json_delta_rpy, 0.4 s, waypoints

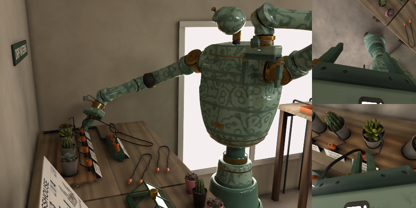R 592 -520 106, 69 10 -72, 15 -99 0, 13. L 330 309 432, 0 0 -100, 1 -100 0, 110. Base. Camera 1240 855 613, -62 -75 -25, -77 64 -1

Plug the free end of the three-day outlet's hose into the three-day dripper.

{"right": {"position": {"x": -0.7, "y": 0.6, "z": -1.6}, "rotation": {"roll": 0.0, "pitch": 0.2, "yaw": -0.1}, "grip": 0.00}, "left": {"position": {"x": -0.2, "y": 0.1, "z": -0.1}}, "base": {"forward": 0.0, "left": 0.1, "turn_left": 0.0}}
